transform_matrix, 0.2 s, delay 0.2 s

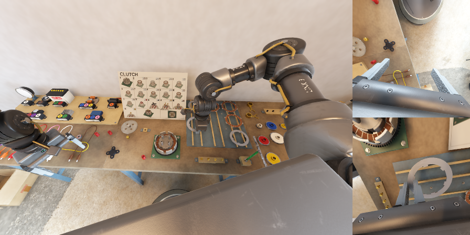R 431 -226 88, 0 0 -100, 97 -25 0, 13. L 387 343 193, 0 0 -100, -68 74 1, 110. Base. Head -15 51. Camera 123 -20 640, 60 -16 -78, -26 -96 0
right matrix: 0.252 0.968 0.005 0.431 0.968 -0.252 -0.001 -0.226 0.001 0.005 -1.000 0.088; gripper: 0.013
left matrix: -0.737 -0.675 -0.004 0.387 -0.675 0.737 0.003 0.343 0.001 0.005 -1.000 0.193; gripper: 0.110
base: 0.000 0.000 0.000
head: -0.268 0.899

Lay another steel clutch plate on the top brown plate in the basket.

right matrix: 0.335 0.942 0.004 0.404 0.942 -0.335 0.006 -0.120 0.007 0.002 -1.000 0.112; gripper: 0.007
left matrix: -0.737 -0.676 -0.004 0.386 -0.676 0.737 0.002 0.343 0.001 0.005 -1.000 0.192
